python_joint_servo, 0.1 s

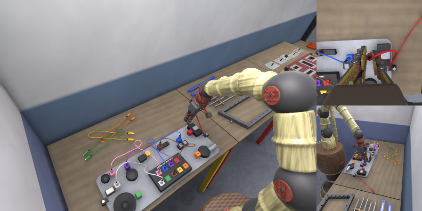R joints 9 4 31 98 9 35 -29, 593 -68 960, 20 5 -98, 23 -97 0, 13. Torso joints 176. Base. Camera 31 411 1755, 64 -31 -70, -38 -92 6
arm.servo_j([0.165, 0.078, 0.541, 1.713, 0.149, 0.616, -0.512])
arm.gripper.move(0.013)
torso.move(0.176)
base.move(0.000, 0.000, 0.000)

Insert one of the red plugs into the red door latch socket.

arm.servo_j([0.197, 0.082, 0.545, 1.721, 0.128, 0.634, -0.528])
arm.gripper.move(0.007)
